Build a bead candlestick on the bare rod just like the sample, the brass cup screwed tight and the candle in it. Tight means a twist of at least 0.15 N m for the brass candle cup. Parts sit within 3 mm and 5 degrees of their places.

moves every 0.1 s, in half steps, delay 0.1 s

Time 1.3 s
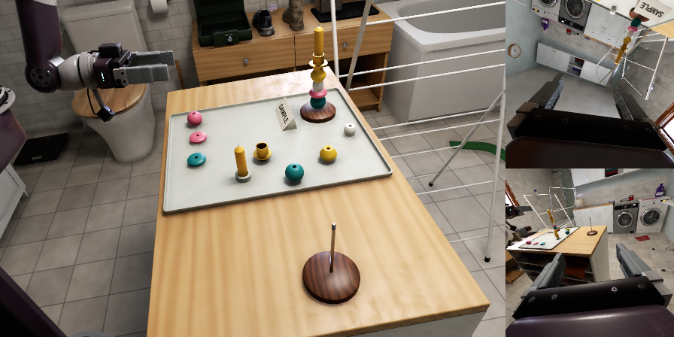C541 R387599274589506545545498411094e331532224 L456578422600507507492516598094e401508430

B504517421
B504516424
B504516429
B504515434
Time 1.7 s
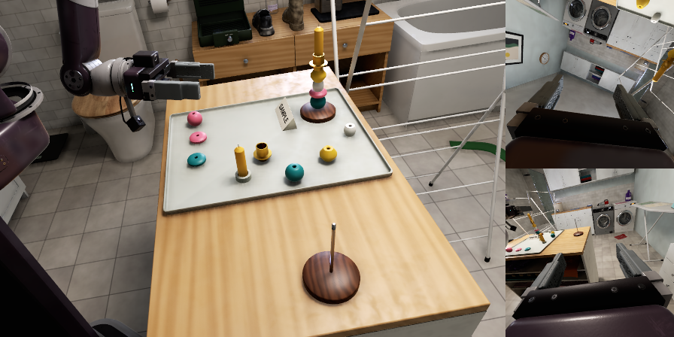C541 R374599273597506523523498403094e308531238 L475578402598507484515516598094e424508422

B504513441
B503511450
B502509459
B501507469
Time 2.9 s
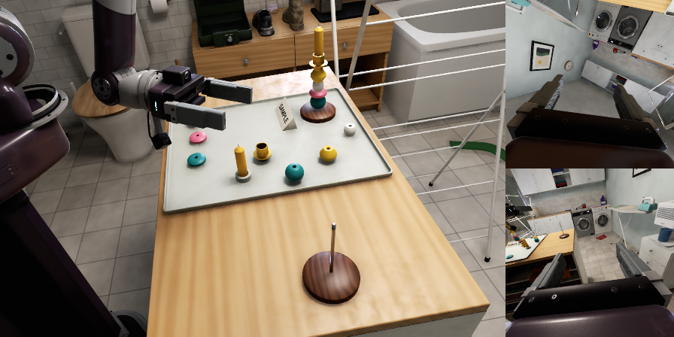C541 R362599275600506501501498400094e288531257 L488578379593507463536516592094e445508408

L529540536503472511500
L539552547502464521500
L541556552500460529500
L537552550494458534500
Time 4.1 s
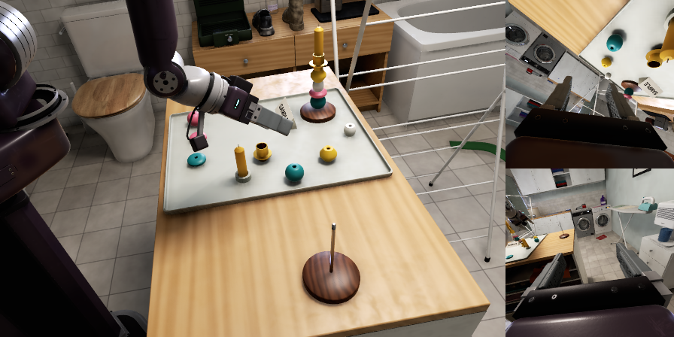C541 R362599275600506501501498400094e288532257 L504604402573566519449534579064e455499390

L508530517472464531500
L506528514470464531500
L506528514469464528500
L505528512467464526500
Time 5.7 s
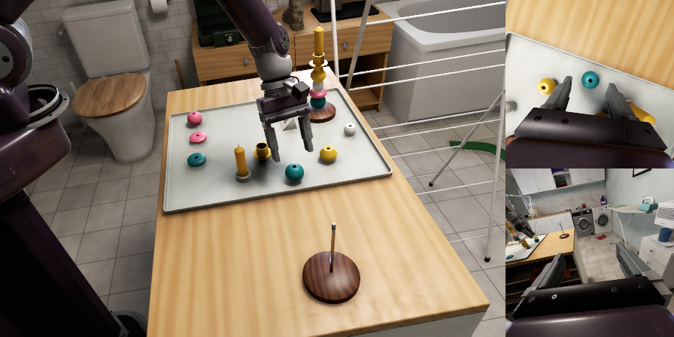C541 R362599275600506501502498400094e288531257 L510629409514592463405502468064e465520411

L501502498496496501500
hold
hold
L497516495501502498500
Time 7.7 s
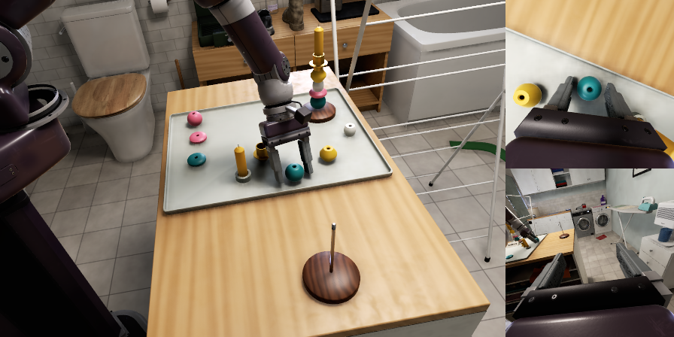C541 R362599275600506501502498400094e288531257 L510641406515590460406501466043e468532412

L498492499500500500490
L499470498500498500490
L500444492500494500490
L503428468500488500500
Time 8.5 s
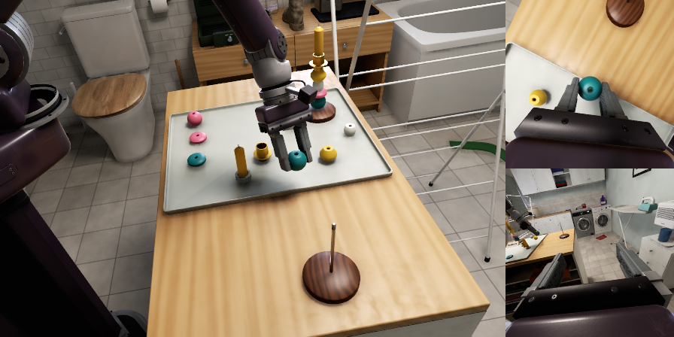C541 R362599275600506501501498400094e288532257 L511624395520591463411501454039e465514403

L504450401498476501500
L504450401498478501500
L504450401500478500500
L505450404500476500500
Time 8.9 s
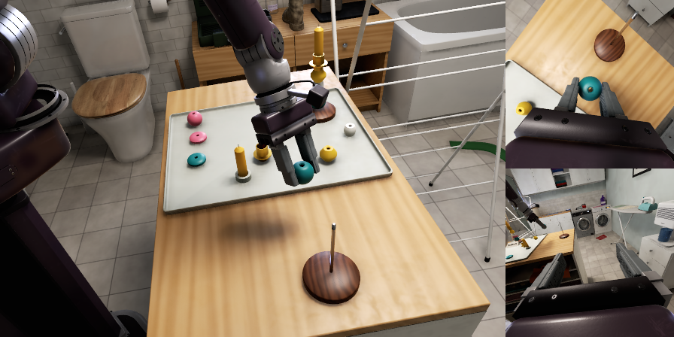C541 R362599275600506501501498400094e288532257 L512613373526591467421500439039e461503387

L504450407498478499500
L502460421498482499500
L502470442498486499500
L502484471
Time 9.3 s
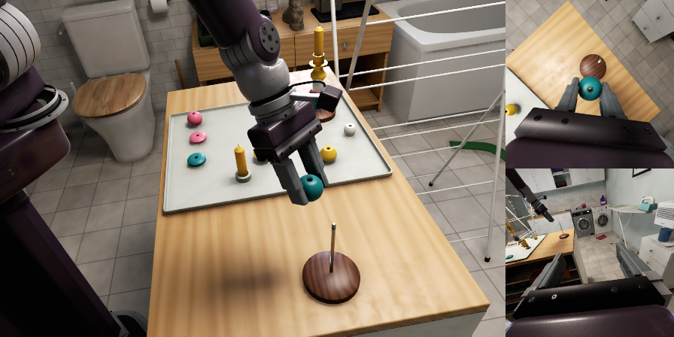C541 R362599275600506501501498400094e288532257 L513603354531591472432501427039e457495374

hold
hold
hold
hold
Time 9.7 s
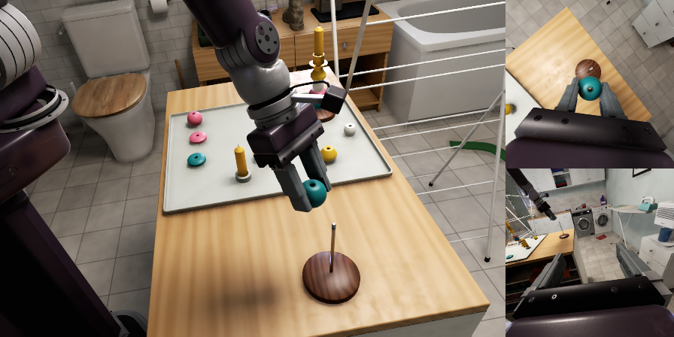C541 R362599275600506501502498400094e288531257 L514602350532590472434500425039e456494372

L500498500
L509500492
L521506479
L531510472500498500500
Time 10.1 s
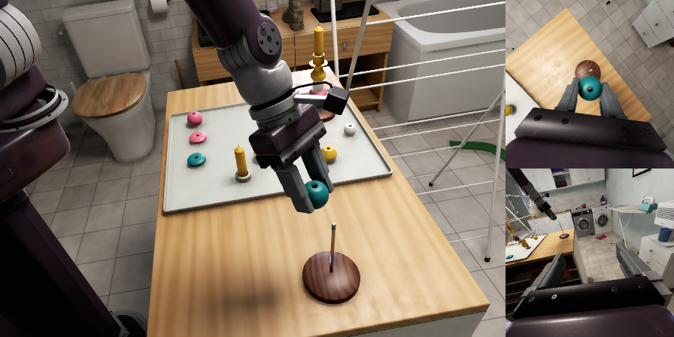C541 R362599275600506501502498400094e288531257 L515602348532591472434500425039e457494371

L531514472
L523518479
L511520491
L502526499
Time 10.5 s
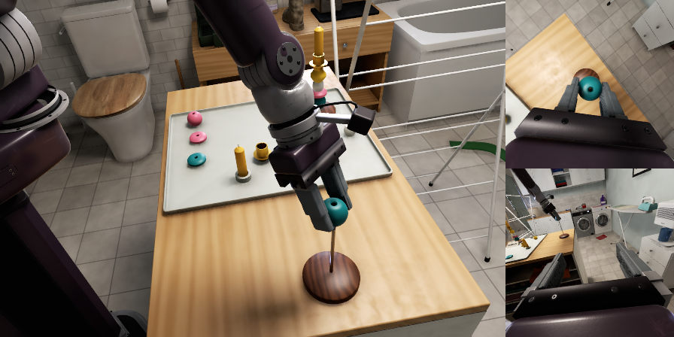C541 R362599275600506501502498400094e288531257 L521606343532591473435500424039e462498368

L499538502
L497556503
L498576501
L498586501
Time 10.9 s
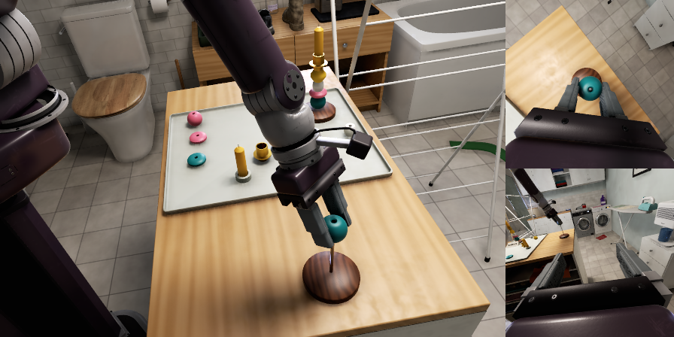C541 R362599275600506501502498400094e288531257 L521616343532591472435500424039e464505367

L498590501
L497578503
L497558503
L498534501
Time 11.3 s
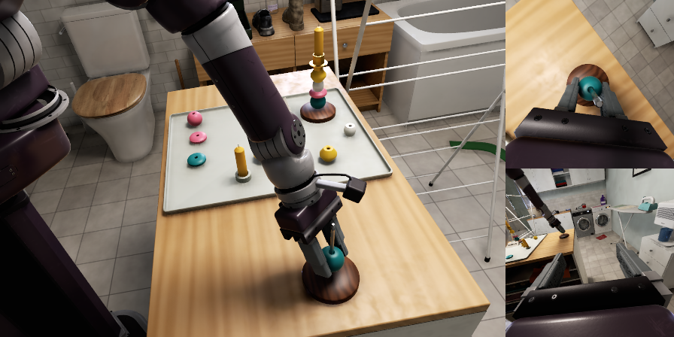C541 R362599275600507501502498400094e288531257 L521634343532591472435500424039e467522366

L498512501
hold
L499500502
hold
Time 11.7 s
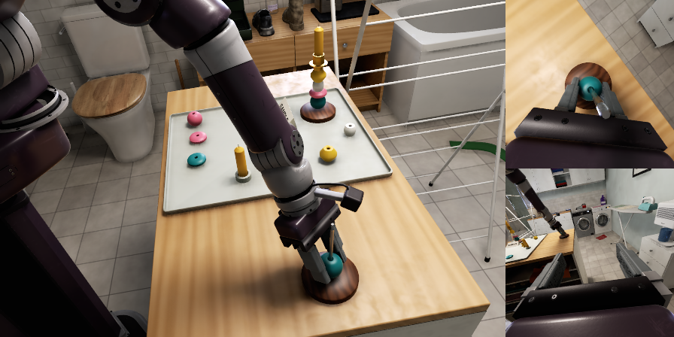C541 R362599275600506501502498400094e288531257 L521637343532590472435500424039e467527366

hold
L499500502500500500519
hold
hold
hold
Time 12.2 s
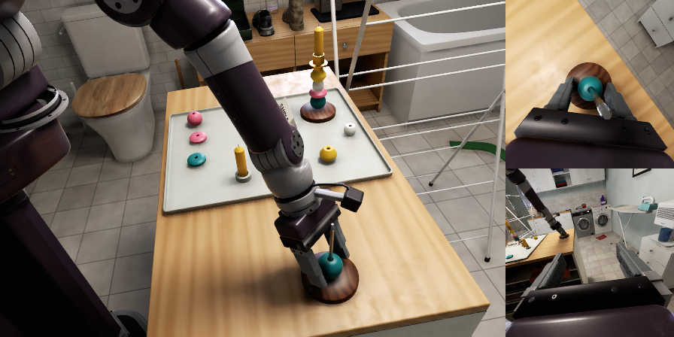C541 R362599275600506501502498400094e288532257 L521637343532590472435500424058e467527366

L491488510
L474472524500498500500
L457458542500494500510
L438452561500488500500
L429456573499482502500
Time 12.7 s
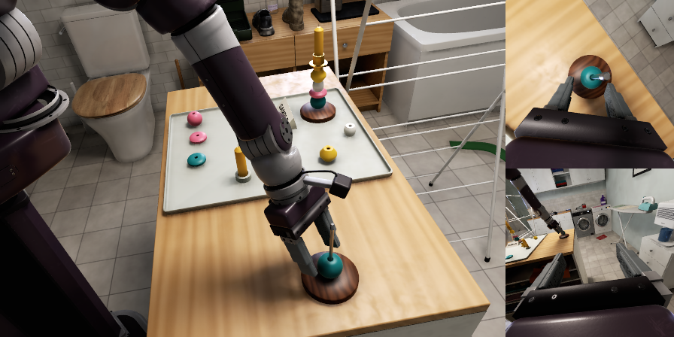C541 R362599275600506501502498400094e288532257 L516632348533590473436501423067e462521369

L425464580499476502500
L424472582499472502500
L424476582501470502500
Re502500501 L425478585501470502500e435466531
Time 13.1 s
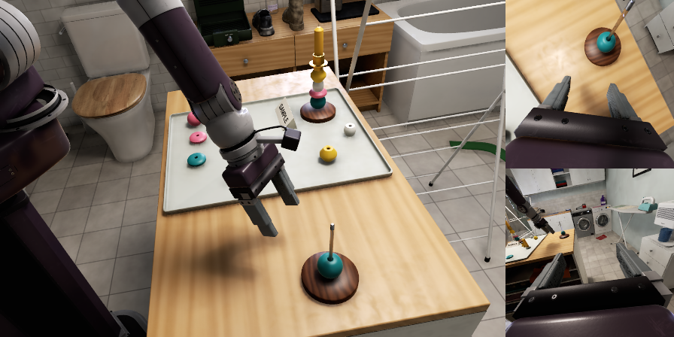C541 R362599275600506501502498400094e288532257 L500624364537590478450500414068e445512378

Re502500499 L425478586501470502500e445464530
L428482590501470502500
L431488593501470502500
L437492594501470502500
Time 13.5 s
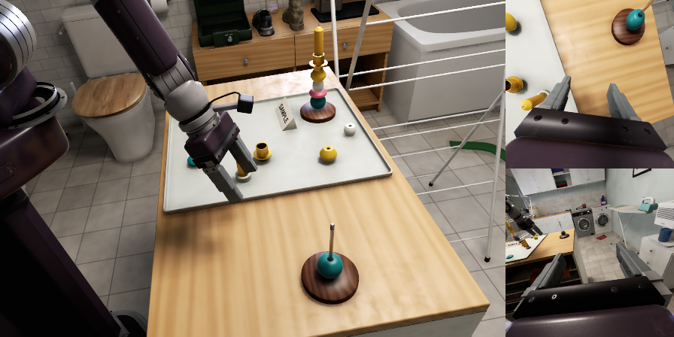C541 R362599275600506502502498400094e288532257 L484620382541590487470500405068e431505385

L440498599501470504500
L445502603501470502500
L449506604501468502500
L450512606501468502500
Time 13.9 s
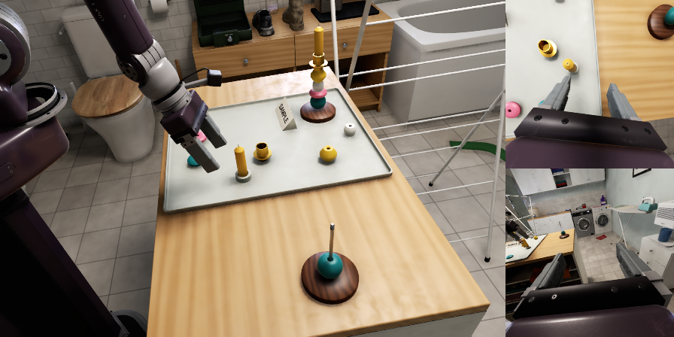C541 R362599275600506501502498400094e288531257 L470619402542591495491499400068e427501394

L456516608501470502500
L460518609503470503500
L462520610503470503500
L463522612502468501500
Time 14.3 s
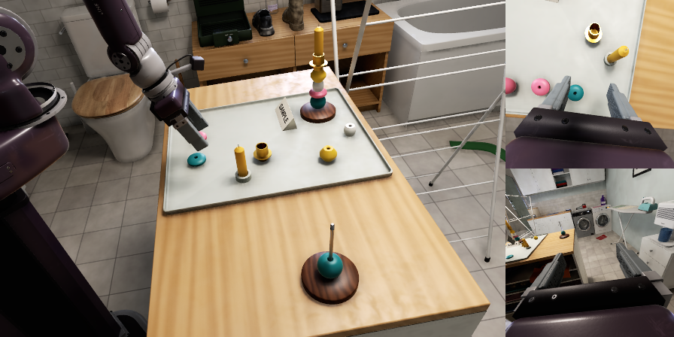C541 R362599275600506501502498400094e288531257 L460622425541591504513498401068e424504407

L464524610501468502500
L471530592503472503500
L485538560503476503500
L495534530502484501500
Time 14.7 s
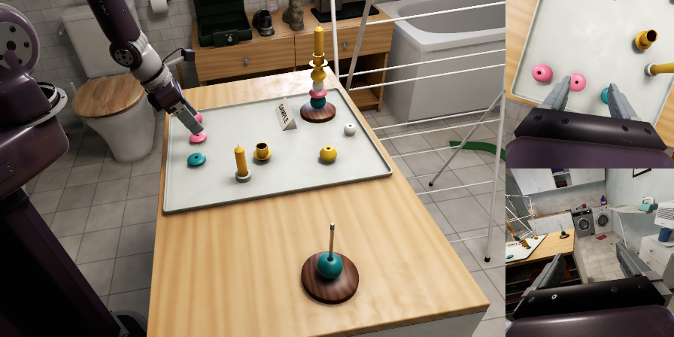C541 R362599275600506501502498400094e288531257 L452628446539591513534499406068e422510420

L501516511502492501500
hold
hold
hold
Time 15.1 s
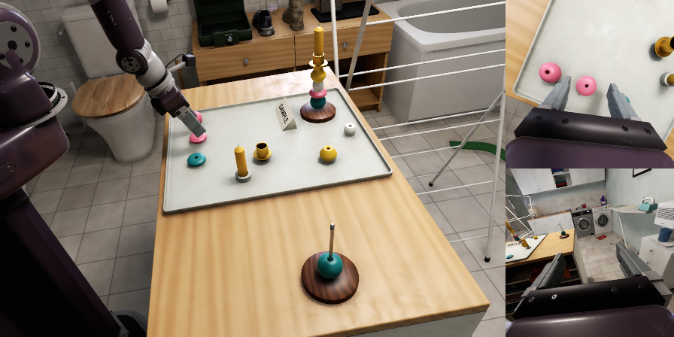C541 R362599275600506501502498400094e288531257 L452632450537591516541499409068e422514421

L500500500
L500502500
L503514503
L505524506502500501500
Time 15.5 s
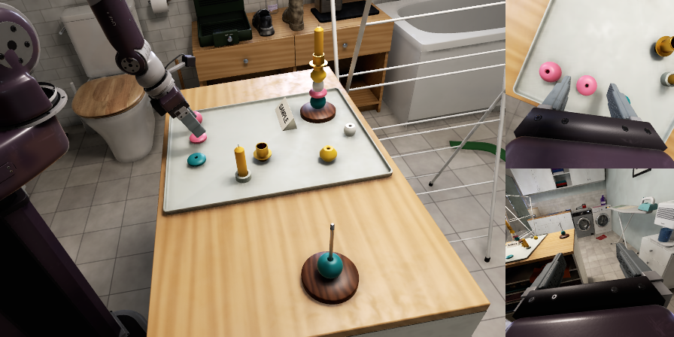C541 R362599275600506501502498400094e288531257 L452633450537591516541499409068e422514421

L505530506
L503530503
L504526501
L504522501e508518509
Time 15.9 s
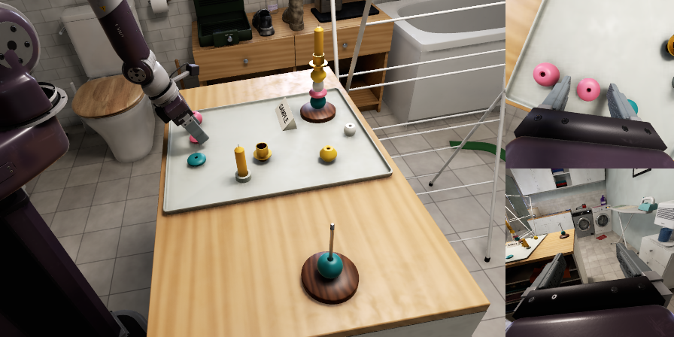C541 R362599275600506501502498400094e288531257 L452639452537591517541500409068e423520422

L504512501e508510509
hold
hold
hold
hold
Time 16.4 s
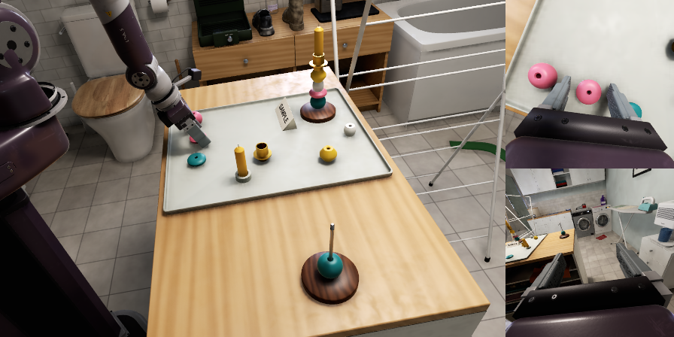C541 R362599275600506501502498400094e288531257 L453641452537591517541500409068e424523424

hold
L502498499
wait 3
L502500501500498500460
L502500501500498500460
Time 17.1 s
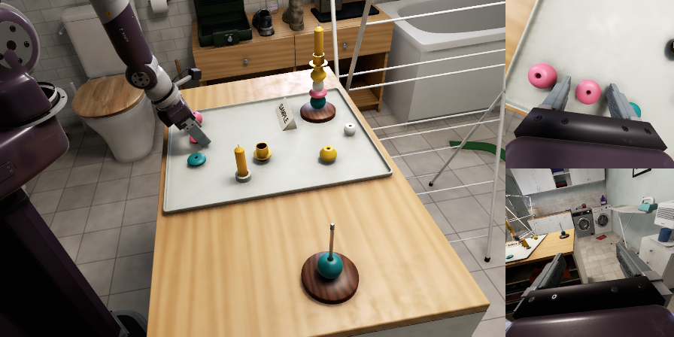C541 R362599275600506501502498400094e288531257 L453641452537591517541500409066e424523424

L501500498500500500460
L501500498500500500490
L501484498500502500490
L503458497500506500490
L511438482500512500500
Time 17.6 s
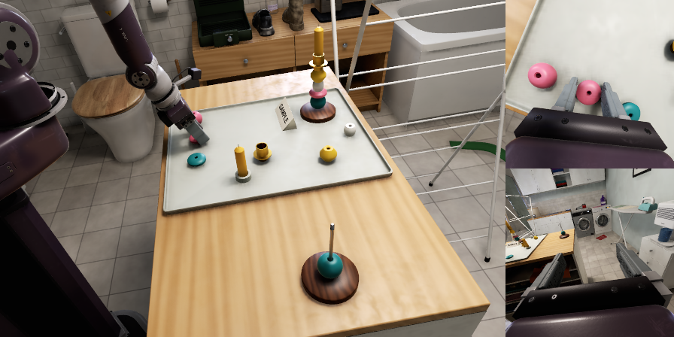C541 R362599275600506501502498400094e288531257 L453640452537591517541500409045e424522423

L527428458499518502500
L542432435499524502500
L551444419498528499500
L555452412498530499500
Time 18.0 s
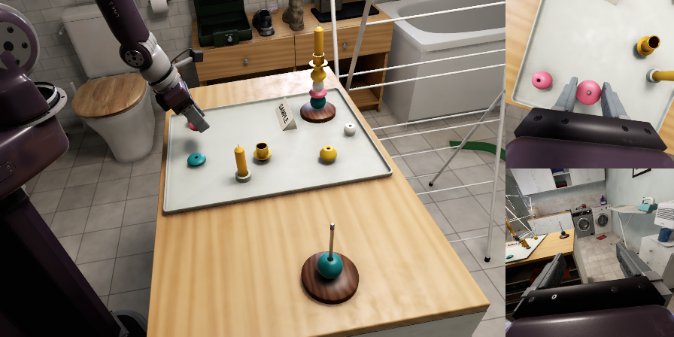C541 R361599275600506501501498400094e288532257 L458626444538592513530502405045e425508417

L553456409498530499500
L553456409498530499500
L553458409498530499500
L556460408496530499500
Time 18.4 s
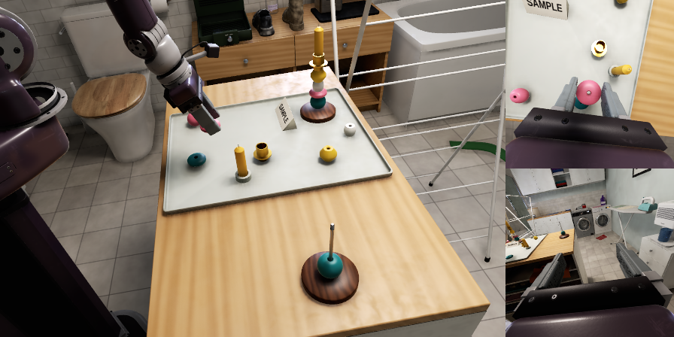C541 R362599275600506501501498400094e288532257 L469616425540592505509502400045e430499405

L556464406496530499500
L556468406498530499500
L557472404498530499500
L558476402498530499500
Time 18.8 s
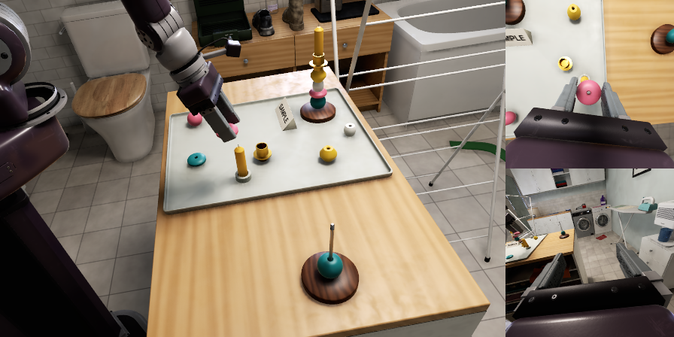C541 R362599275600506501501498400094e288531257 L481608405540592496487502401045e435492396

L556480402498530499500
L557484404498530499500
L558488402496530499500
L558492402496528499500
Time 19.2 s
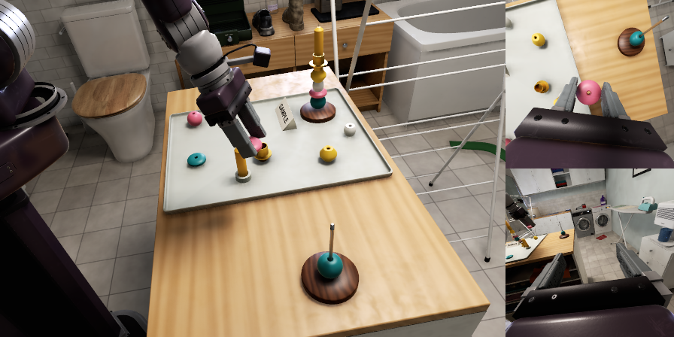C541 R362599275600506501501498400094e288531257 L493604385538592488466502406045e443489387

L558494402498528499500
L556496402499530498500
L556496402499530498500
L550496413498526499500
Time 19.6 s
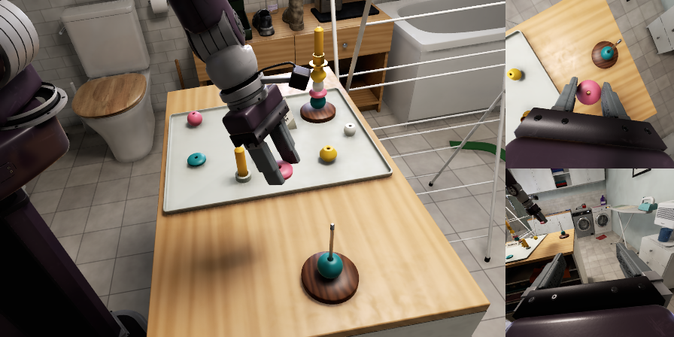C541 R362599275600506501501498400094e288531257 L505603364534592480447501415045e454489377

L541496431498520499500
L527496456498512499500
hold
hold
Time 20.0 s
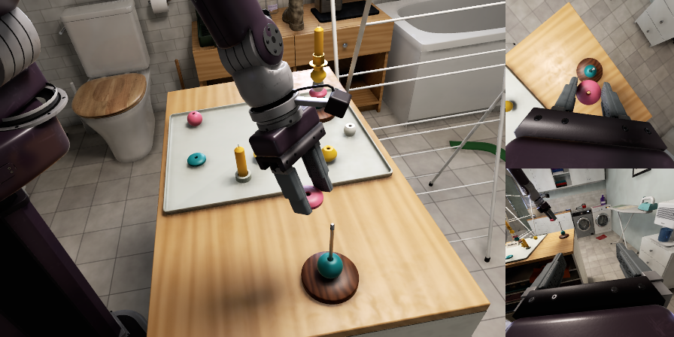C541 R362599275600506501501498400094e288531257 L514603349530592475435501424045e461491370

L499496502
hold
hold
L512504487498502499500
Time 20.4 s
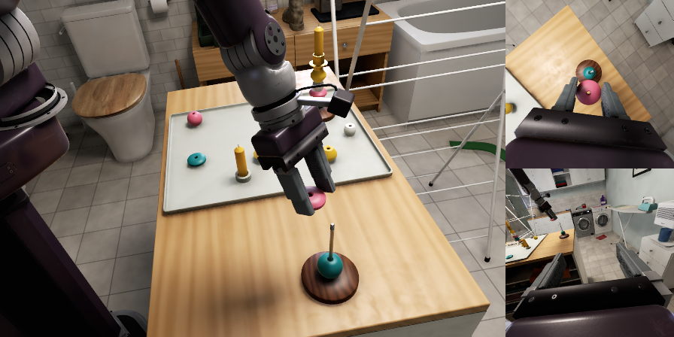C541 R362599275600506501502498400094e288531257 L514602349531592474435500424045e461491370

L524506474
L532508468
L531508472
L520514481
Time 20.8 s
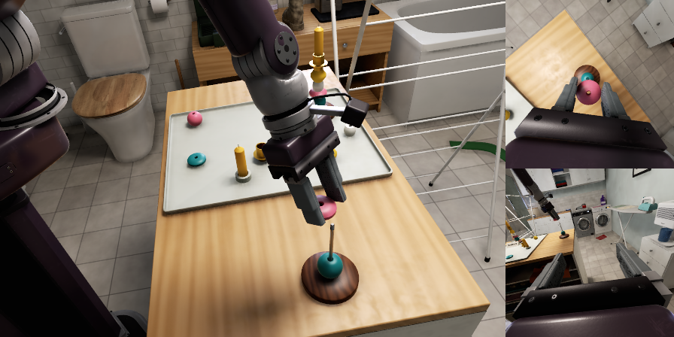C541 R362599275600506501501498400094e288531257 L519604344530592474434500425045e464494367

L509518492
L502520499
L499524502
L498540501
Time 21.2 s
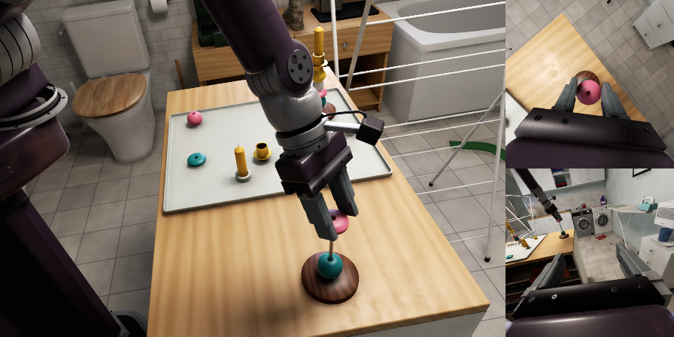C541 R362599275600506501502498400094e288531257 L522608341531591473434500425045e467498365

L499558502
L499570502
L499570502
L498556501
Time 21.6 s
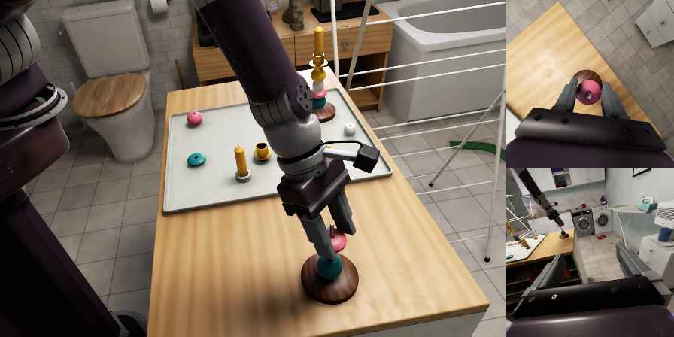C541 R362599275600506501502498400094e288531257 L522619341530591473434500425045e471508364

L498538501
L497518503
hold
hold
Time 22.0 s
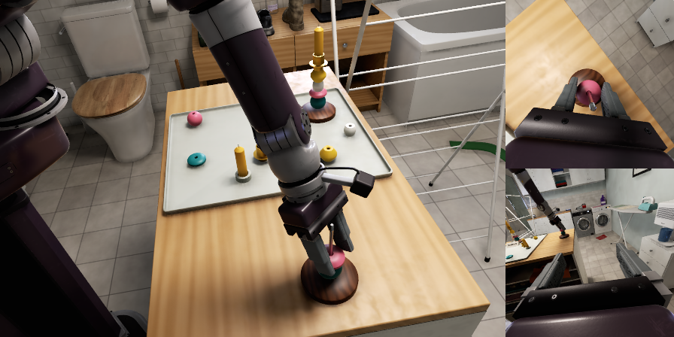C541 R362599275600506501502498400094e288531257 L522628341531591473434500425045e472515364

hold
L499504504499502502517
hold
L499502502500500500500
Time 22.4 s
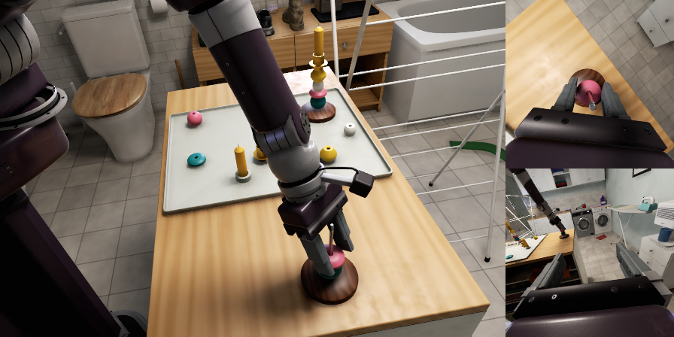C541 R362599275600506501502498400094e288532257 L522628341531591473434500425060e472516364

hold
L495494503
L484478518500498500500
L472464538500496500490
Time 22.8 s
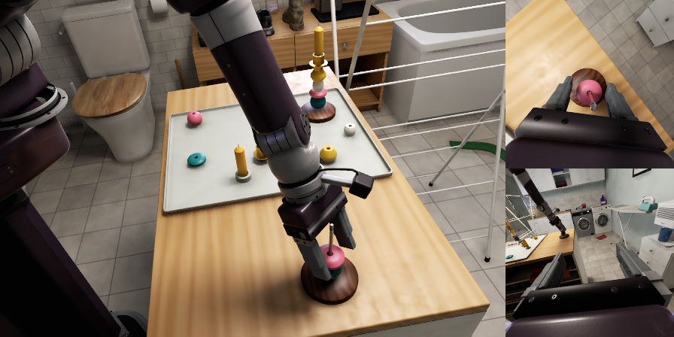C541 R362599275600506501502498400094e288531257 L522628342531591473434500425062e472516364

L479464567500490500500
L494472594500484500500e492470556
L514488608498478499500
L530500611499474498500
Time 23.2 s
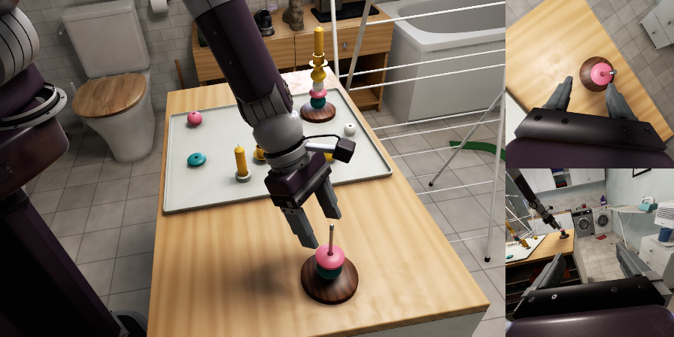C541 R362599275600506501502498400094e288531257 L518622355533591475439500420062e468508373

L539508611501472498500
L539506611501472498500
L538506613501472498500
L538506613501472496500
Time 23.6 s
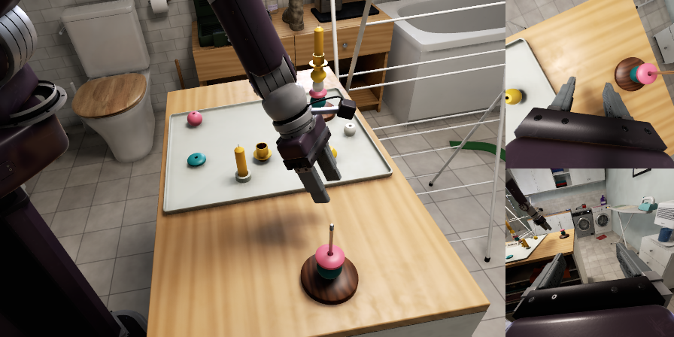C541 R362599275600506501502498400094e288532257 L525623378538590481456499410052e471510386

L539506611501472496500
L539504611501472498500
L540504614501472498500
L540506612501472496500
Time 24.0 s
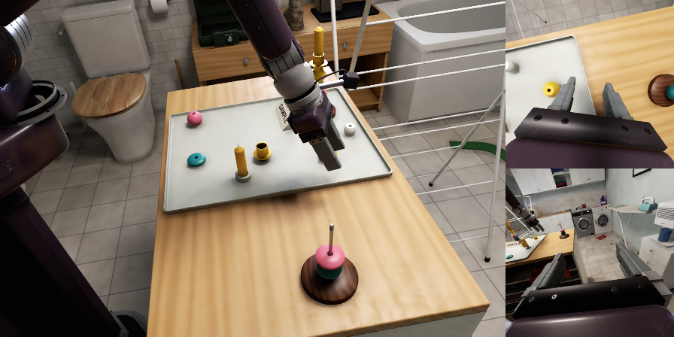C541 R362599275600506501502498400094e288531257 L532624402542590488475499403052e473514399

L540506612501472496500
L539504611501472496500
L539506611501472496500
L538510605501472498500
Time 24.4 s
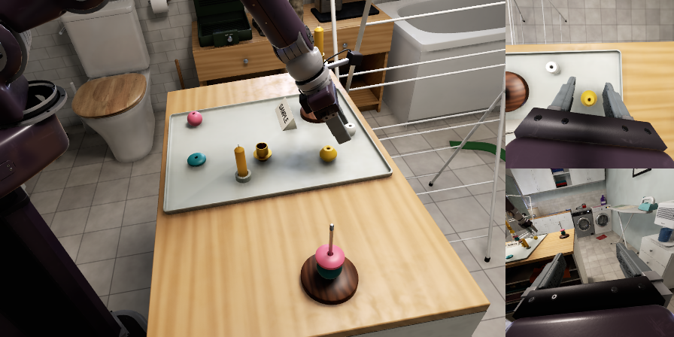C541 R362599275600506501502498400094e288531257 L540626426545589497495499400052e474522410

L530522575501476498500
L523534542501482496500
L511524518503488497500
hold
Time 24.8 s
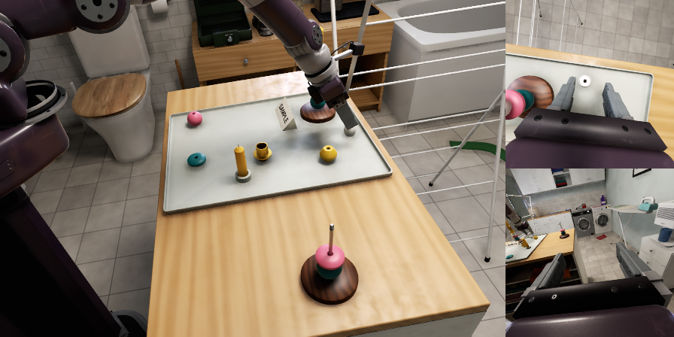C541 R362599275600506501502498400094e288531257 L546631443546589504511499401052e474534416

L501498498
hold
L500502500
L505516504
